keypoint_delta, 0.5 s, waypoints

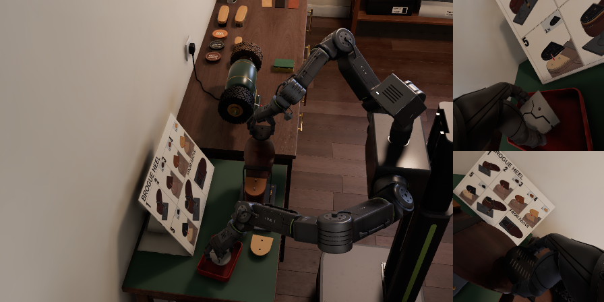R 99 1242 1405, 0 100 0, -99 0 15, 62, tips 13 4 105, 20 79 107, 4 78 105, -8 36 47, -18 35 43. L -52 1411 1004, 0 100 0, 94 0 34, 62, tips 13 -3 105, 20 -78 105, 6 -78 105, -9 -36 47, -18 -35 43. Base. Camera 1461, -2 69 72, 100 2 0

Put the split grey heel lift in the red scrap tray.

R500500500485500502515500497t501538492i499486501m501477496r500500500l500500500 L501530499487500497512501506t500496500i500502500m500502500r500501500l500500500 B500500500
